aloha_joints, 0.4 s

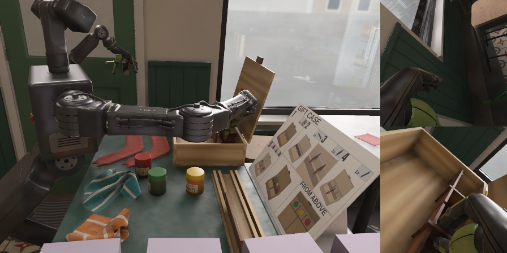R joints 88 30 -90 60 123 -63 -53, 597 -109 871, -3 10 -100, 26 96 8, 0, tips 16 39 124, 24 54 125, 6 52 125, -10 43 56, -22 41 51. L joints -18 79 60 108 85 -96 8, 356 499 1028, 0 0 -100, -100 0 0, 96, tips 15 12 123, 21 -106 124, 4 -106 125, -13 -107 122, -28 -104 102. Torso joints 311. Base. Camera -16 -988 1347, 43 82 -38, 89 -45 4
[-0.308, 1.377, 1.044, 1.878, 1.489, -1.682, 0.139, 1.00, 0.015, 0.012, 0.123, 0.021, -0.106, 0.124, 0.004, -0.106, 0.125, -0.013, -0.107, 0.122, -0.028, -0.104, 0.102, 1.542, 0.529, -1.563, 1.050, 2.150, -1.094, -0.921, 0.00, 0.016, 0.039, 0.124, 0.024, 0.054, 0.125, 0.006, 0.052, 0.125, -0.010, 0.043, 0.056, -0.022, 0.041, 0.051, 0.311, 0.000, 0.000, 0.000]

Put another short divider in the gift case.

[-0.309, 1.378, 1.043, 1.877, 1.489, -1.681, 0.139, 1.00, 0.015, 0.012, 0.123, 0.021, -0.106, 0.124, 0.004, -0.106, 0.125, -0.013, -0.107, 0.122, -0.028, -0.104, 0.102, 1.528, 0.525, -1.560, 1.044, 2.145, -1.087, -0.929, 0.00, 0.022, 0.073, 0.106, 0.019, 0.036, 0.116, 0.004, 0.033, 0.112, -0.010, 0.043, 0.055, -0.021, 0.041, 0.051, 0.311, 0.000, 0.000, 0.000]
